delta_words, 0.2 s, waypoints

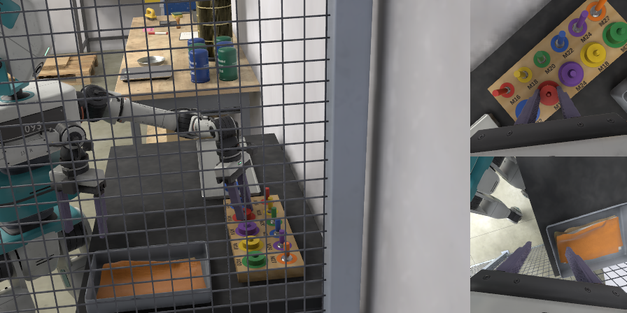R -413 768 1348, 0 100 0, 94 0 -33, 90. L -12 855 1569, 19 98 -9, -45 0 -89, 43. Base. Camera 1756, -2 40 92, 100 5 0

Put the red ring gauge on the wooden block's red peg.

R right 0 L left 1 down 3 away 1 close 10
